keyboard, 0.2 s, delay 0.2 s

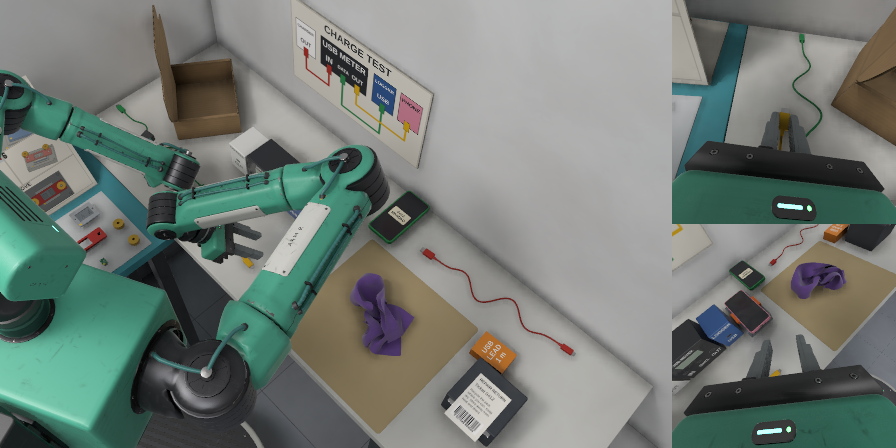R -141 1143 679, 72 68 11, 14 1 -99, 36. L -414 1263 980, -47 64 61, 79 0 61, 15. Base. Camera 1301, 2 84 54, 100 -2 0

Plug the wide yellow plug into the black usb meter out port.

L> a2 r2 s14 e8 x15
